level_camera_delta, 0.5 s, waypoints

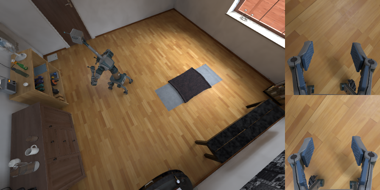R -1110 1669 1561, -63 78 4, 32 21 92, 67. L -1170 1671 1369, -52 78 36, 32 -21 92, 67. Base. Camera 2246, -3 91 41, 100 3 0

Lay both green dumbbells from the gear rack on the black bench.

R500500500 L500500500 B640486569
